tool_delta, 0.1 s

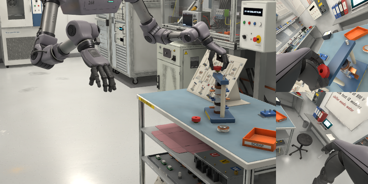R -140 344 1435, 0 100 0, 71 0 -71, 96, tips 15 -12 123, 26 105 124, 5 106 125, -16 106 122, -40 102 103. L 412 412 2062, 0 100 0, -93 0 36, 34, tips 15 -21 124, 23 -70 125, 5 -70 125, -12 -41 57, -27 -38 53. Base. Camera 657, 0 25 97, 100 1 0

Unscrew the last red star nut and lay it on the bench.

R500500500 L500500496500500497485t502480495i499510498m500509497r500500499l500499499 B500500500
